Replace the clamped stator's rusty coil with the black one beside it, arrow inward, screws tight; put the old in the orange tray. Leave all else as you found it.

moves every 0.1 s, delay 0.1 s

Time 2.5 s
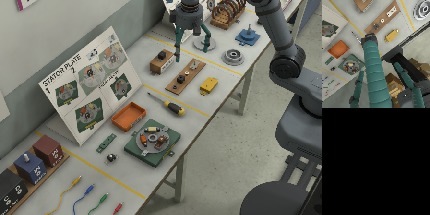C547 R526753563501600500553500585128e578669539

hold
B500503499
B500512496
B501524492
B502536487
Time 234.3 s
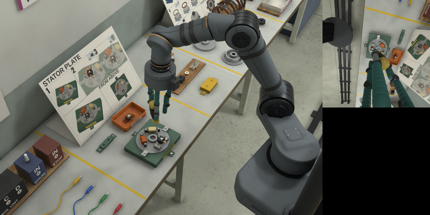C547 R498760489496600494414494449038e557669484

R502503497501473502500
R501507498500486501500
R500506499
Re501503501
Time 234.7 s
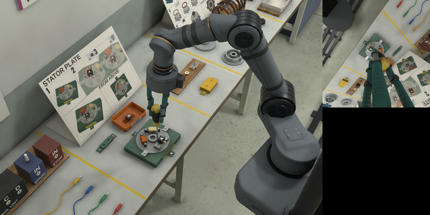C547 R499762488495600494436492423038e557669484

hold
hold
hold
hold
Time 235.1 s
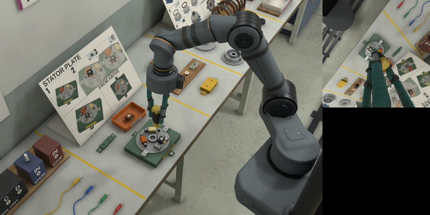C547 R499762488495600494436492423038e558669484

hold
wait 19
R501506501500503500500
R503512502500506500500
R503512502500505500500
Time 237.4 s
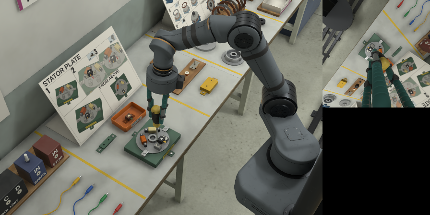C547 R499764488495600494434492425038e557670485

R501507501
R500504500
R500503500500504500500
R500502500500523500500
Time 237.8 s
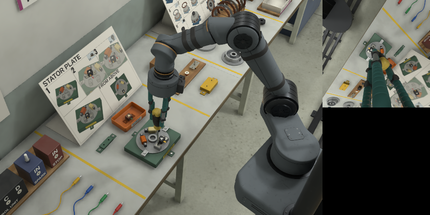C547 R500767489495600494431492428038e557670485

R500502499500544500500
R499502499500554500500
R499502499499555499500
R498502500499555499500
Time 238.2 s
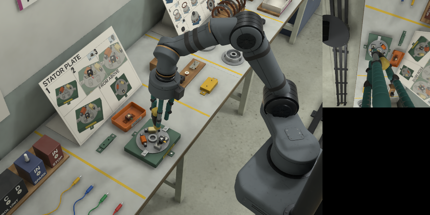C547 R500767488492600499402492483038e558669483

R499502500499556499500e498502496
R499502500499557500500
R499502500499556500500
R498502500499556500500
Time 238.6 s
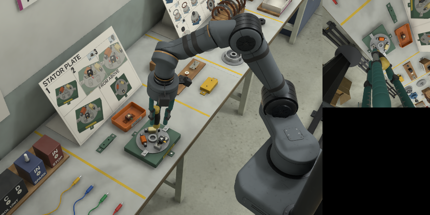C547 R499767488494600505422492562038e557670481

R498502500499556499500
R499502501499555500500
R500502501499555500500e492506501
R500502501499556500500
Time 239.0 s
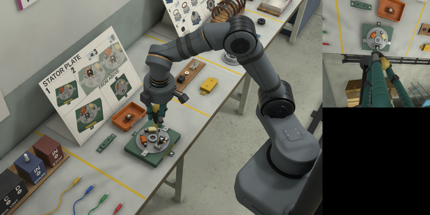C547 R498767489499600508493492599038e552671480

R500502501499556500500
R500502502499556500500
R500502502499556500500
R501502501499556500500
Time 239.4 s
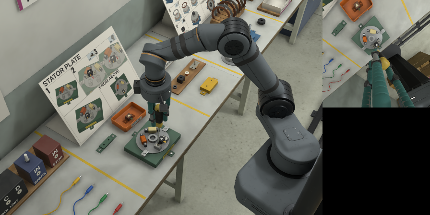C547 R498767489506600506569492572038e548673481

R501502501499555500500
R501502501500555500500
R501502501500556500500e502504506
R501502501500556500500
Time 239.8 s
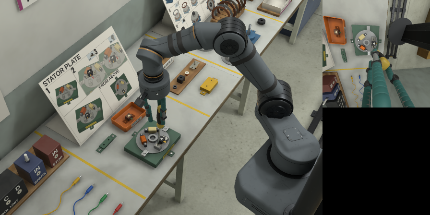C547 R498767490508600500600492497038e548674484

R502502502499556501500
R502502501499556500500
R501502500500555500500
R501502499500555499500
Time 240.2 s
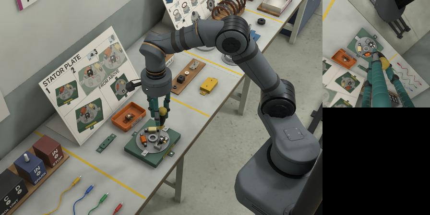C547 R499767490505600493565492424038e551673486

R501502500500556500500
R501502500500556500500e512499501
R501502500499552500500
R500502500500532500500
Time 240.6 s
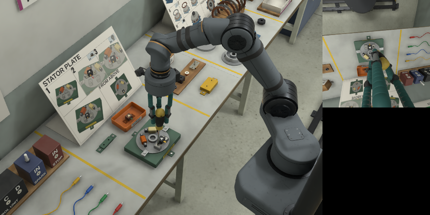C547 R500767489499600492488492401038e555672486

R499501500500511499500
hold
R500501501500500500500
hold
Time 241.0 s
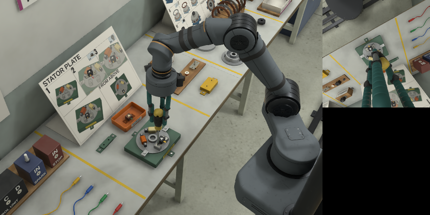C547 R499767489498600492469492405038e555672486

hold
hold
hold
hold
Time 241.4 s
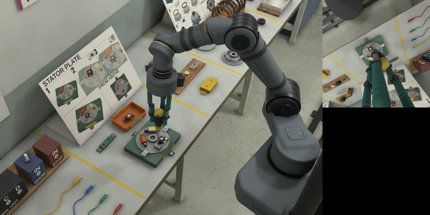C547 R500767489498600492469492405038e556672486

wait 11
R500501500
R500497499
R501494499500496500500
R501494500500477500500
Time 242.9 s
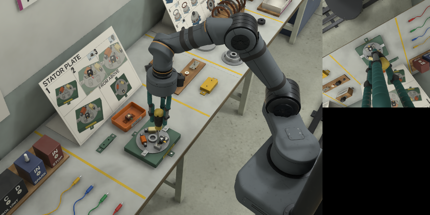C547 R500766489498600492470492405038e556672486

R500497501501456500500
R499500501501447500500
R498501502501445500500
R498500501500445500500
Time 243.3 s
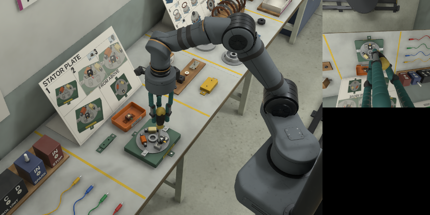C547 R500765490502600493532492406038e552673486

R499500501501445500500
R499500501501445500500
R498500500501445500500
R498500500500445500500
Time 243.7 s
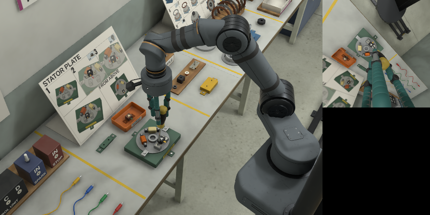C547 R499765490507600497591493460038e549673484

R498500499500445500500e499503496
R498500499500445500500
R499499499500445500500
R499499498501445500500
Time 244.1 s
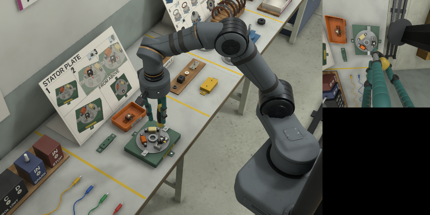C547 R498765490507600503591493540038e549673482

R499500498501445500500
R500500498500446500500
R500499498500446500500
R500500498500445500500
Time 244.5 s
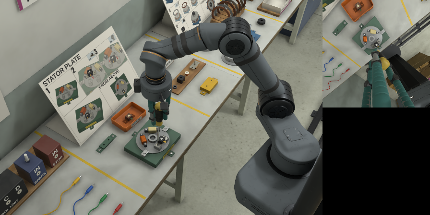C547 R498765489502600507533493594038e552671481

R500500498501445500500
R501500498501445500500
R502499499500445500500
R502499499500445499500
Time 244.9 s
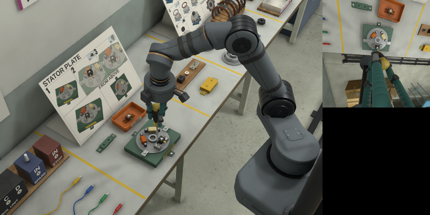C547 R498765488496600507453492588038e556669481

R501499500501446500500
R501500500501446500500
R502500500501449500500
R502504500500468500500
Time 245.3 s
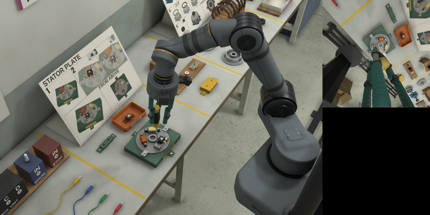C547 R499765488493600502404492526038e558668482

R501507500500492500500
R499506500500521500500
R499502499499543500500e497504498
R498502499499553500500
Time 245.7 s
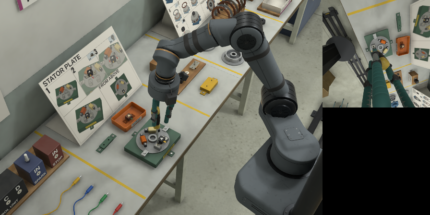C547 R499767488492600503405492530038e558669482

R498501500499555500500
R498501500499556500500
R498501501498556500500
R499501501498555500500
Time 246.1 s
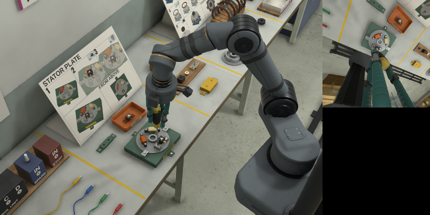C547 R498767488497600508458492590038e554670480

R499502501499555500500
R499502501499555500500
R500502501499555500500e493506503
R500502502499555501500
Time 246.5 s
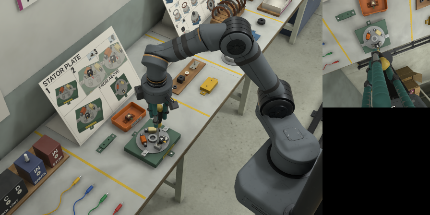C547 R498767489503600507538492592038e549672481

R501502502499555501500
R501502502499555500500
R500502501499555500500
R501502501500555500500e500505506
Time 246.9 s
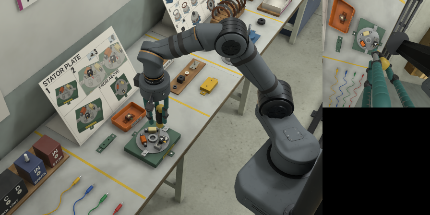C547 R498767490507600502593492535038e547674483

R501502501500555500500
R502502501499556501500
R502502501499556501500
R501502501500555500500
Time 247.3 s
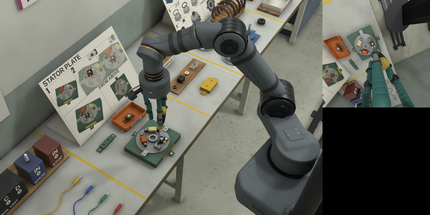C547 R499767490506600496589492454038e549674485

R501502500500555499500
R501502500500555500500
R501502500500555500500
R501502500499555500500e511500502
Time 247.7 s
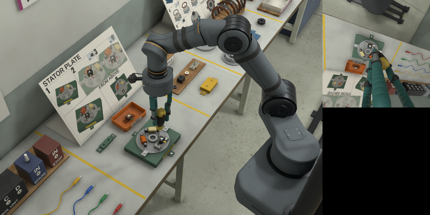C547 R499767490502600493527492404038e553673486

R500502499499551500500
R500502500500532500500
R500501500500512500500
hold
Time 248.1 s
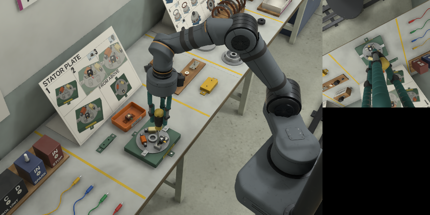C547 R500767489497600492468492406038e556673486

hold
hold
hold
hold
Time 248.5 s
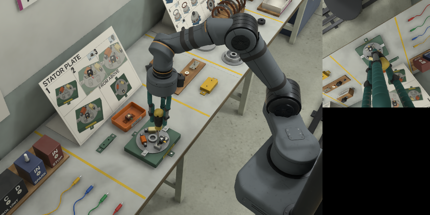C547 R500767489497600492467492406038e556673486

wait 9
R500497499
R501494499501496500500
R501494499501477500500
R500497501500456500500
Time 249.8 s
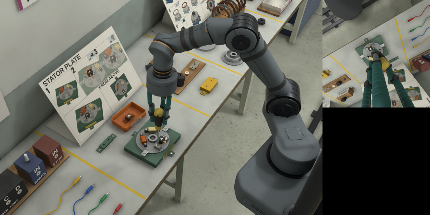C547 R500766489498600493473493404038e556672486

R499500502500446499500
R498501502501445500500
R499500501501445500500
R499500501501445500500
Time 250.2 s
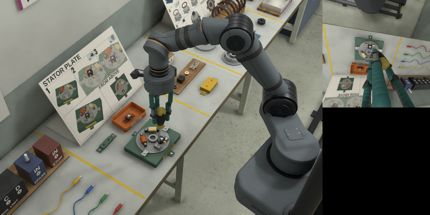C547 R500765490504600493550492413037e551673486

R498500501500445500500
R498500501500445500500
R498500500500445500500
R499500499501445500500
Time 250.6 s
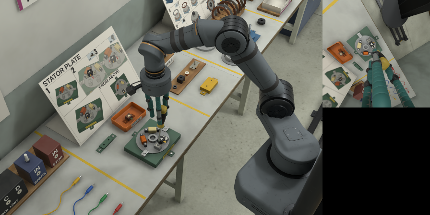C547 R499765490508600498597492478037e549673484

R498500499501445500500
R498499499500445500500e503500496
R499499498500445500500
R500500499500446500500
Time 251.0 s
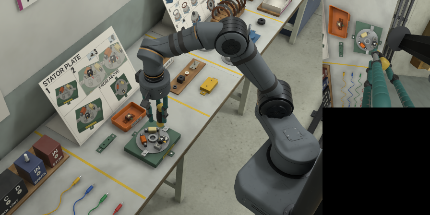C547 R498765490506600504582492557037e549673482

R499500498500446500500
R499500498500445500500
R500500498501445500500
R501499498501445500500
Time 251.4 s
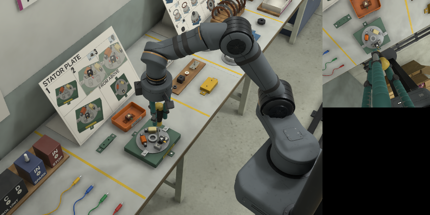C547 R498766489501600507514493599037e553671480

R501499498500445500500
R501499498500445500500
R501499499500446500500
R502500499501446500500
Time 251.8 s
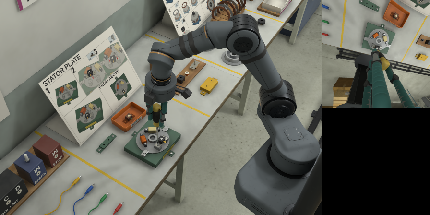C547 R498765488495600506437492577037e557669481

R502500500501445500500
R501500500501449500500
R501504501500468500500
R501507500500492500500
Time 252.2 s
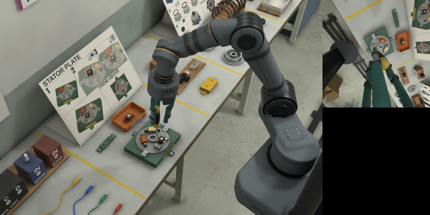C547 R499766488492600501401492513037e558669482

R500505500500521500500e499504499
R499502498500543500500e497506497
R498501499499553499500
R499501500498555500500
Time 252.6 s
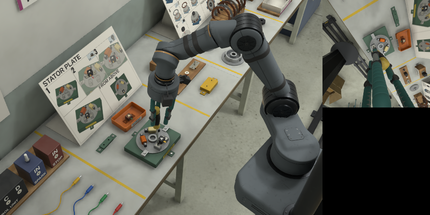C547 R499767488493600505414492550038e557670481

R499501501498555500500
R499501500499555500500
R499502501499555500500
R499502501499555500500
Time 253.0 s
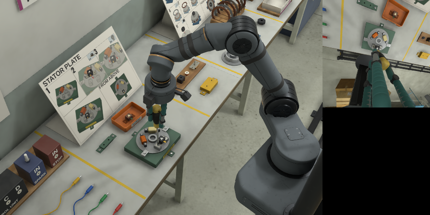C547 R498767488498600508478492597038e553671480

R499502502499555500500
R500502502499555500500
R500502502499555501500
R501502502499555501500
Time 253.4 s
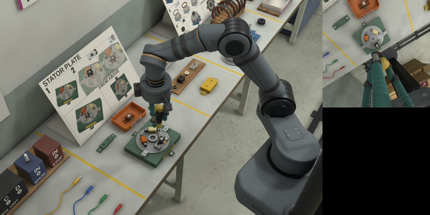C547 R498767489505600507556492582037e549673481

R500502502499555500500
R500502502499555500500
R501502501500555500500e501506506
R502502501500555500500
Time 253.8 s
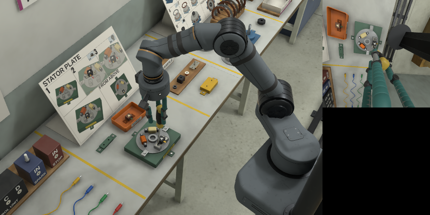C547 R498767490508600501599492514037e548675483

R502502501499555501500
R502502501499555500500
R501502501500555500500
R501502500500555500500
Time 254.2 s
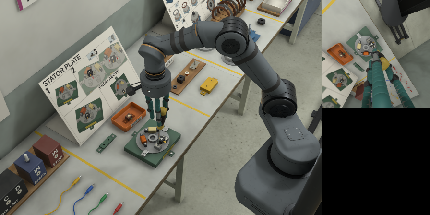C547 R499767490506600495578492437037e550674486

R501502500500555500500
R501502500499555500500
R501502500499555500500
R500502499500551499500
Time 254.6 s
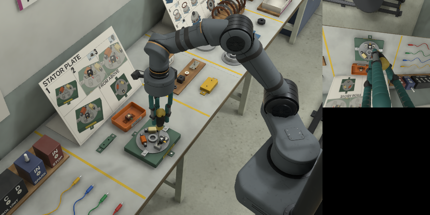C547 R500767490500600492506492401037e554673486

R500501500500532499500
hold
R500501501500502500500
hold
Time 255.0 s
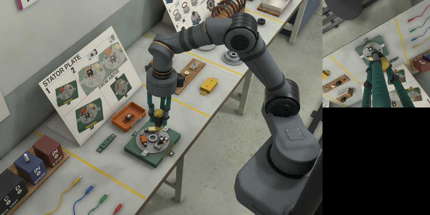C547 R500767489497600492468492406037e556672486

hold
hold
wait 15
R500501500
R500497499
